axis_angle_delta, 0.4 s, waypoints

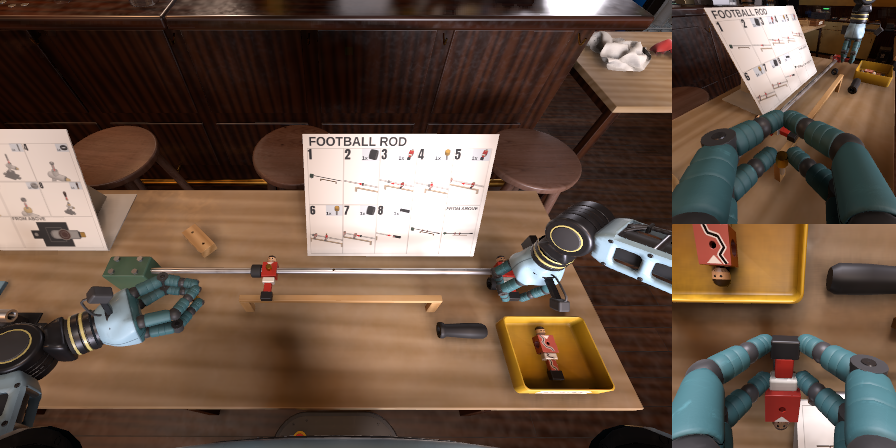R 390 -371 84, 0 0 -100, -2 100 0, 17, tips 19 -16 130, 19 18 131, -19 17 131, -19 -19 130. L 336 248 184, 51 -82 -27, -85 -52 0, 0, tips 19 5 131, 19 -6 131, -19 -13 131, -19 10 131. Base. Head 0 54. Camera 124 -1 691, 58 0 -81, 0 -100 0

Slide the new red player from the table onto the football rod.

right position: 0.1 15.3 -0.1; rotation: 0.05 0.23 0.97 2.9; gripper: 0.3; thumb: 0.0 1.8 -0.8; index: 0.0 -3.0 -1.6; middle: 0.0 -3.1 -1.7; ring: 0.0 3.0 -1.5
left position: 0.0 0.0 0.0; thumb: 0.0 -0.8 -0.3; index: 0.0 1.2 -0.5; middle: 0.0 1.1 -0.4; ring: 0.0 -1.2 -0.5
base: 0.0 0.0 0.0
head: 0.1 -0.1
